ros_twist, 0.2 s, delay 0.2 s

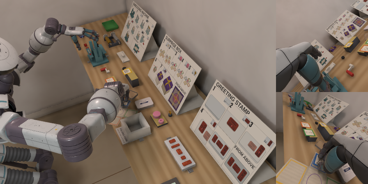R 713 -101 877, 0 12 -99, 68 72 9, 13, tips 22 41 153, 34 74 155, 9 75 154. L 660 378 1045, 42 -1 -91, -85 34 -40, 119, tips 21 14 152, 30 -130 154, 6 -130 154. Camera 441 -1375 2011, 21 74 -64, 92 -38 -12

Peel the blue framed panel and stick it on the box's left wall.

right_twist: {linear: {x: 0.000, y: 0.000, z: 0.000}, angular: {x: 0.00, y: 0.00, z: 0.00}}
right_gripper: {position: 0.013}
right_thumb: {thumb_x: 0.000, thumb_y: 0.000, thumb_z: 0.000}
right_index: {index_x: 0.000, index_y: 0.000, index_z: 0.000}
right_middle: {middle_x: 0.006, middle_y: -0.001, middle_z: 0.000}
left_twist: {linear: {x: 0.000, y: 0.000, z: 0.000}, angular: {x: 0.00, y: 0.00, z: 0.00}}
left_gripper: {position: 0.119}
left_thumb: {thumb_x: 0.000, thumb_y: 0.000, thumb_z: 0.000}
left_index: {index_x: 0.000, index_y: 0.000, index_z: 0.000}
left_middle: {middle_x: 0.000, middle_y: 0.000, middle_z: 0.000}
